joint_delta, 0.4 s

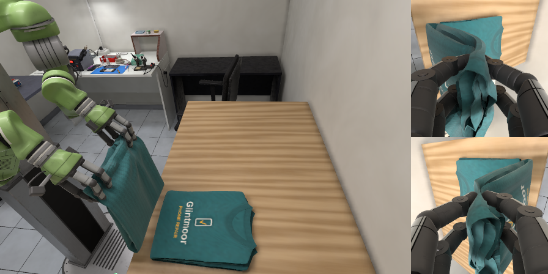R joints -3 -46 84 99 141 122 -46, 481 -161 335, 62 9 -78, -77 -11 -63, 1, tips 18 -7 147, 18 10 148, -18 13 148, -18 -6 147. L joints -41 -43 90 86 104 131 -13, 448 34 335, 62 8 -78, 77 11 62, 2, tips 18 4 147, 18 -14 147, -18 -12 147, -18 6 147. Torso joints 833. Base. Camera 878 -428 809, -26 72 -64, 96 28 -7

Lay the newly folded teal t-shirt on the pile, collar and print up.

R503501515475495513488499t500532479i500453465m500454466r500543467 L508513501483500521489498t500467477i500545470m500543469r500458467 T498 B500500500
